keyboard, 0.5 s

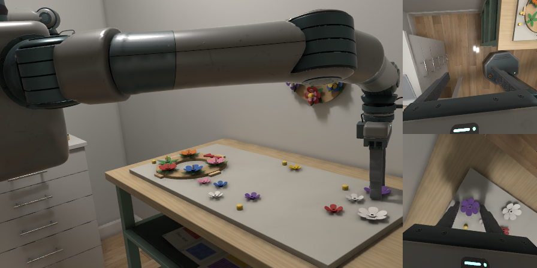R 385 371 836, 0 100 0, -50 0 -87, 63. L -522 127 1356, 0 100 0, 67 0 -74, 128. Base. Camera 401, -2 23 97, 100 9 0

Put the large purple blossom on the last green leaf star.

R> x9
